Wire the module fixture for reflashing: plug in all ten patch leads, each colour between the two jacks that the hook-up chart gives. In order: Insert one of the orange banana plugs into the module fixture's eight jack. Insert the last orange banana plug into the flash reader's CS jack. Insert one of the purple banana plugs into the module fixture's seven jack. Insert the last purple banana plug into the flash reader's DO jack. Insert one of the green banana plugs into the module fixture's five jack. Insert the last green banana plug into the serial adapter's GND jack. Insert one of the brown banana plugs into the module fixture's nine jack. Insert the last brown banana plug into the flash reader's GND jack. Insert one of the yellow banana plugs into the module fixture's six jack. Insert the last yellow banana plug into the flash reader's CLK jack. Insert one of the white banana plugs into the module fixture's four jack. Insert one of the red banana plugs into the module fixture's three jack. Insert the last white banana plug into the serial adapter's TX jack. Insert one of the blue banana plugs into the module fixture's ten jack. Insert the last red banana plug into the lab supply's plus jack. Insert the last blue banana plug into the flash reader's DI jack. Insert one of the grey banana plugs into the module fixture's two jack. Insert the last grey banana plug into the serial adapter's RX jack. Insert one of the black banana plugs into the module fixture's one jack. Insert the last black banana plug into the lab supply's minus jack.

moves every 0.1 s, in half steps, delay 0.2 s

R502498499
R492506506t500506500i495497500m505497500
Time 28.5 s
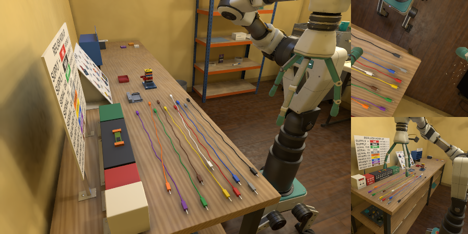C532 R579572377501600500527500404175t500404700i583548700m417548700e550513464

R476516516t500512500i490494500m510494500
R453532531t500512500i490494500m510494500
R430546544t500511500i491495500m509495500
R423550548t500511500i490495500m510495500
R428548545t500511500i491495500m509495500
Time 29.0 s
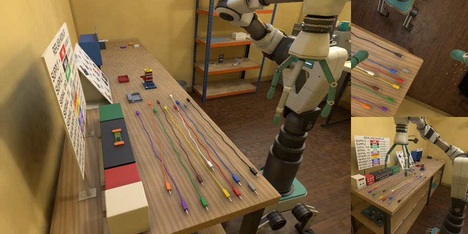C532 R575575379501600500527500404156t500416700i573542700m427542700e547515466

R447534534t500511500i491495500m509495500
R472520520t500511500i491494500m509494500
Rt500511500i491494500m509494500
Rt500511500i490494500m510494500
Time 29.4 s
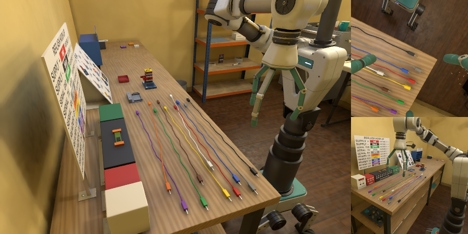C532 R563582387501600500527500404128t500430700i562536700m438536700e539520475

Rt500511500i490495500m510495500
Rt500511500i490495500m510495500
Rt500512500i490494500m510494500
Rt500512500i490494500m510494500
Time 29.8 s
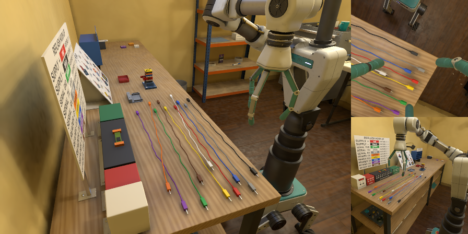C532 R562583388501600500527500404099t500445700i549528700m451528700e538521476

R505498497t500512500i490494500m510494500
R505496496t500512500i489494500m511494500
Rt500513500i489494500m511494500
Rt500513500i489494500m511494500
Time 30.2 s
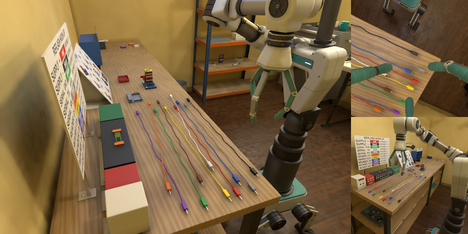C532 R562583388501600500527500404068t500461700i536521700m464521700e538521476

R504498498t500513500i489494500m511494500
Rt500506500i489493500m511493500
Rt500505500i495497500m505497500
Rt500502499
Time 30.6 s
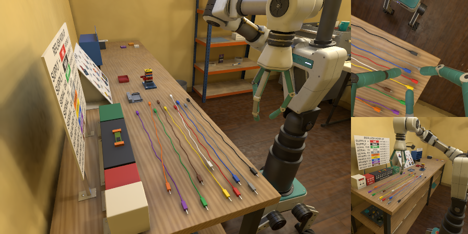C532 R562583387501600500527500404035t500479700i522513700m478513700e539521476

R504496498t500508498i493496497m507496497
R504486500t500501500i498499500m502499500e493516494
R504466500e490526487
R506448499499500503500i502501501m498501501e489526485
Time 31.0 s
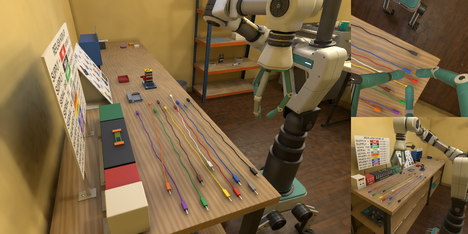C532 R562583387501600500527500404020t500485699i515509699m485509699e539521476

R505434497e496516482
R504432498e500506482
R501440497502500499500e503502483
R499454498e503502488
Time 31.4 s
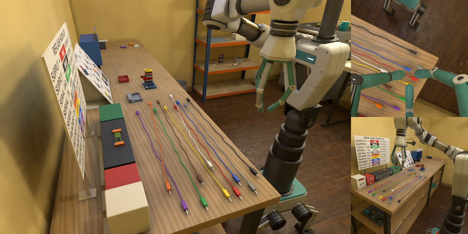C532 R562576388500600499527499404019t500484700i514508699m486508699e538524474

R499474498e501512488
Re499514489
hold
hold
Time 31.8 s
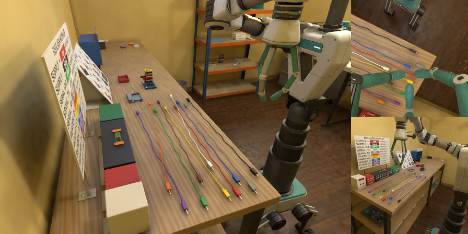C532 R562568387501600500527500404019t500484700i514508699m486508699e538524471

hold
hold
hold
B500503501
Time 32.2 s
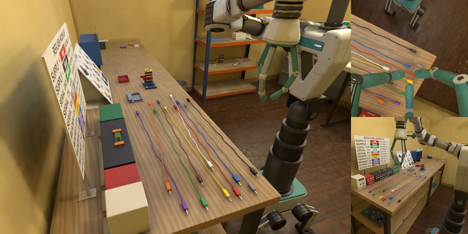C532 R562568387501600500527500404019t500484700i514508699m486508699e538525471

B501515506
B501531512
B502546517
B502552519
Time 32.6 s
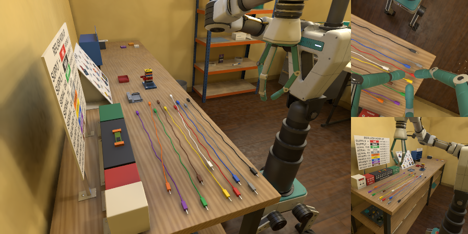C532 R563567387501600500528499404019t500484700i514508699m486508699e539525468

B502550518
B501538515
B501521509
hold
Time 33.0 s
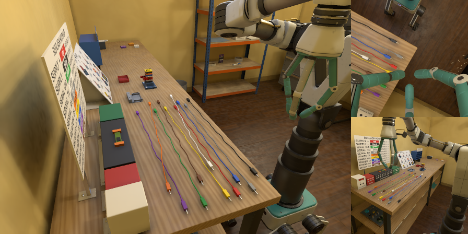C532 R573568359500600501533501405019t500484700i514508699m486508699e545525440

hold
hold
hold
hold
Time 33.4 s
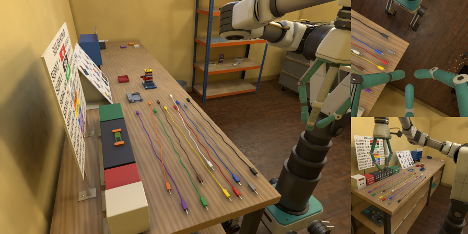C532 R575568354500600501534501406019t500484700i514508699m486508699e544525438

hold
hold
hold
hold
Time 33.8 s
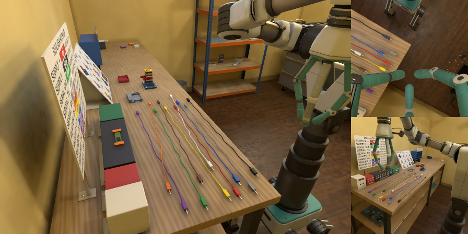C532 R575568355500600500534500406019t500484700i514508699m486508699e545525436

hold
hold
hold
hold
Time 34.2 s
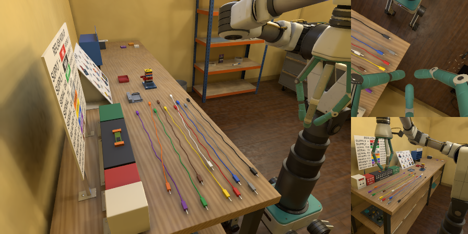C532 R575568355500600500534500406019t500484700i514508699m486508699e545525436

hold
R497500499
R487506500496498500500e489502514
R467516500492498502500e482502531
R444528502487496502500e471506551
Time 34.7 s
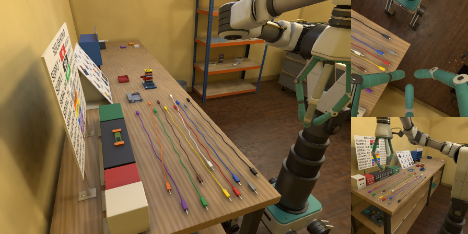C532 R575568355500600500534500406019t500484700i514508699m486508699e545525436

R418538506484494503500e464512568
R399548511480492505500e459512586
R381558519477488507500e456514603
R368566530474484510500e456516621
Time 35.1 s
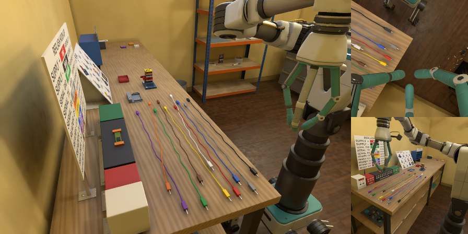C532 R567572355500600495536495407019t500484700i514508699m486508699e541526443

R357574544472482511500e458522635
R354578556473480513500e464526648
R360582569474478515500e473528652
R371584579475476518500e483530654
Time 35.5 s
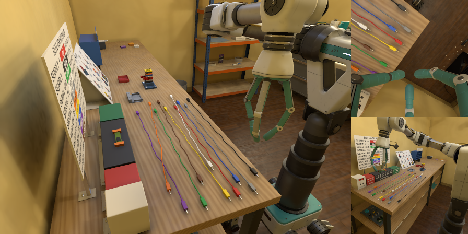C532 R546582358496598481543484411019t500484700i514508699m486508699e534528460

R384582586476474520500e493530652
R402578591478474519500e502530643
R421572591482476518500e510528637
R438564585484478517500e516524621
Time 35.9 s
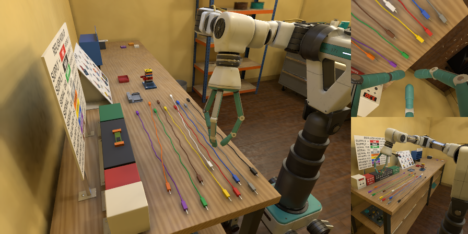C532 R523595369491594466556477420019t500484700i514508699m486508699e531532485

R456556574486482513500e518522602
R469544561488484512500e518520584
R479532545491488509500e515516559
R490518529
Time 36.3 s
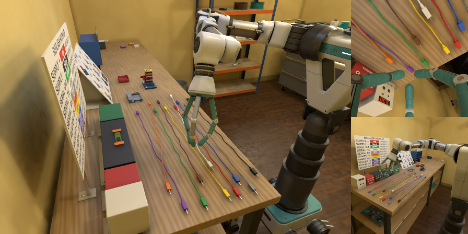C532 R511606382488589456567475431019t500484700i514508699m486508699e532536505

hold
hold
hold
hold
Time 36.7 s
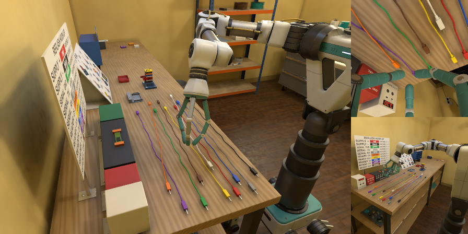C532 R508610388487587452572475435019t500484700i514508699m486508699e534538513

R501500497
R491506486500496500500
R478516473500492500500
R462524458500480500500
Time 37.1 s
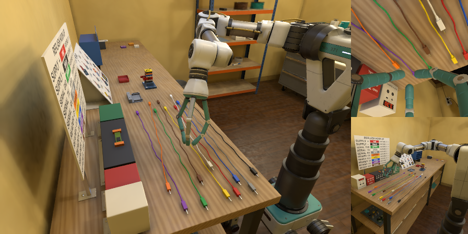C532 R508610388487587452572475435019t500484700i514508699m486508699e535538513

R451530448501470502500
R445532444501462502500
R442536443501458502500
R446544446500456500500
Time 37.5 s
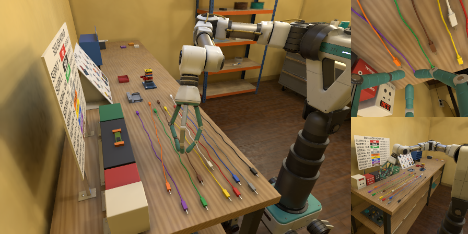C532 R502615382493587451579475444019t500484700i514508699m486508699e533540507

R449552449498456501500
R459562455498458501500
R467568463499460503500e496552418
R479566475499472503500e499544436
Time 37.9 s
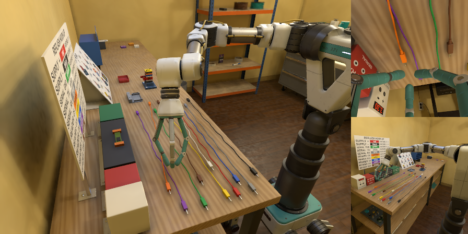C532 R494622373505587450590474465019t500484700i514508699m486508699e530546493

R489554485501482502500
R496534495
R499516498
hold
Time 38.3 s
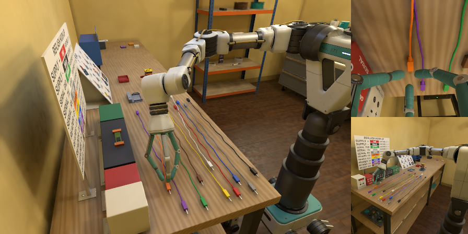C532 R490633369513587452594475479019t500484700i514508699m486508699e530553482

R502500499
hold
hold
R505506502
R507514501498498501500
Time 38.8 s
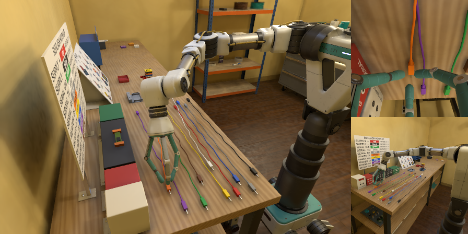C532 R490634369513587452595475480019t500484700i514508699m486508699e530554481

R508522503
R504524500
R504522500
R504520498
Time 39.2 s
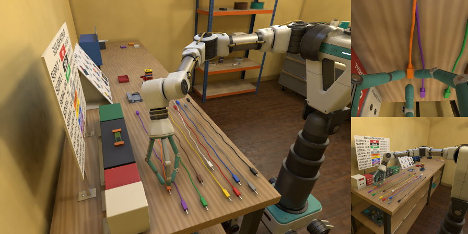C532 R490637370513586451595475481019t500484700i514508699m486508699e530556482

hold
R502504499501500502500
Rt500499500
hold
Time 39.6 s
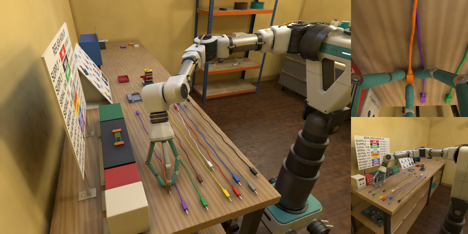C532 R491640370513586451595475481019t500485699i514508699m486508699e530558481

Rt500498500
hold
Rt500503500i497498500m504498500
Rt500503501
Ri497498500m504498500
Rt500504500i501500500m500499500
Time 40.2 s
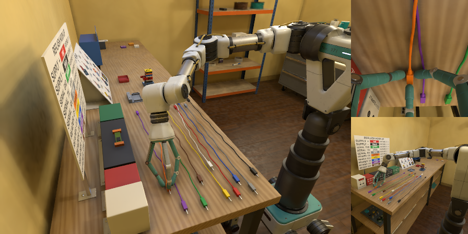C532 R490640370512586451595476481018t500485699i513508699m487508699e530558481

Rt500503499i497498499m504498499
Rt500507497i491494496m510494496
R503488501i491494497
R503466505500502500500
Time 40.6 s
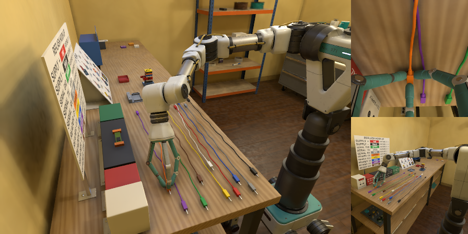C532 R490640370512586451595476481013t500489699i512507699m488507700e530558481

R501442517500510500500m506497498e496466529
R501422530500524500500t500506498i492492497m504497499
R500420547500536500500t500505498i494492497m501499500
R498426556500544500500t500507498i493490496m503499499
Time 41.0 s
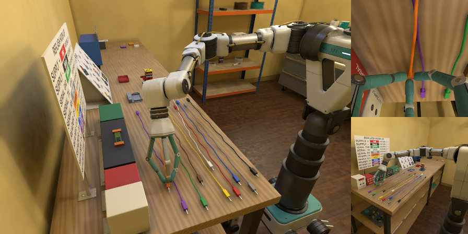C532 R490634371511586451594475478005t500490698i509508699m496503697e530556483

R497440563497548499500
R496450566497550499500m502499499e514464591
R494460571497550499500e518470589
R492464572496550500500e521476585
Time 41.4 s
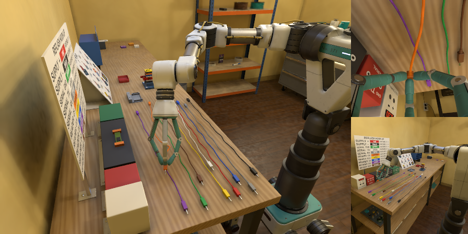C532 R488623380499586449587476456005t500489699i510507699m496502696e530547496

R491470573496550500500e523482582
R490476576494550501500e525492581
R487480575494550501500i493490496e525496572
R485488576493550503500
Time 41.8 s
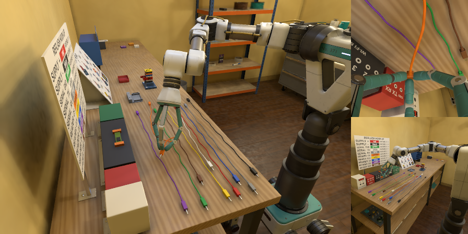C532 R486618392484585450571474434005t500489699i510507699m496502696e533543510

R484490574493550503500
R484496574494548505500
R482500573492548506500
R476504571492548506500
